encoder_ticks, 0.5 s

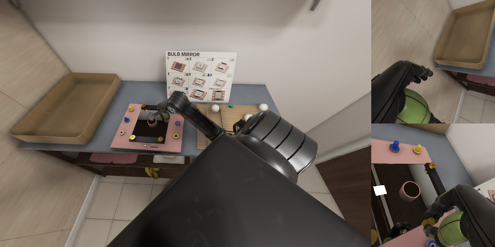R joints 7 24 -8 127 12 -95 26, 428 -247 101, -1 1 -100, 99 -14 -1, 6, tips 15 35 124, 24 56 126, 7 56 125, -10 43 56, -22 42 51. L joints 114 62 -73 111 86 -97 48, 442 273 450, 0 0 -100, -100 0 0, 96, tips 15 12 123, 21 -106 124, 4 -106 125, -13 -107 122, -28 -104 102. Torso joints 461. Base. Head -44 55. Camera 74 -49 619, 41 -40 -82, -69 -72 0
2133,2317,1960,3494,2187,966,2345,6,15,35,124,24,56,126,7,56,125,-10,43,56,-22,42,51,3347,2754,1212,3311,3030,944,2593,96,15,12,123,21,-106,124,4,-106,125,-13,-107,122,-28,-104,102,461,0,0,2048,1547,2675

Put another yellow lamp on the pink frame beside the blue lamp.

2315,2193,1761,3296,2071,980,2427,0,16,51,118,22,48,123,6,49,122,-10,44,56,-21,42,51,3348,2754,1213,3312,3031,944,2594,96,15,12,123,21,-106,124,4,-106,125,-13,-107,122,-28,-104,102,461,0,0,2048,1549,2674
